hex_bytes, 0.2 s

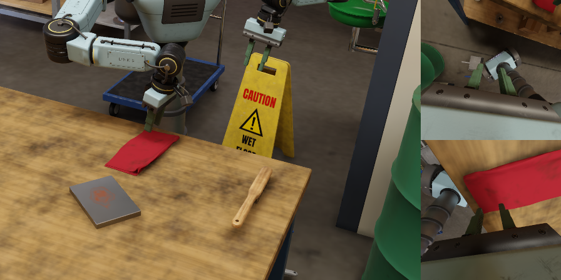R -91 840 1469, -20 98 9, -43 0 -90, 35. L 186 714 1642, -19 98 -10, -93 -15 33, 35. Camera 885, 4 51 86, 100 -8 0

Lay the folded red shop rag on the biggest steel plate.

7F48138F87F48027C9ADD800800800800800800AF3
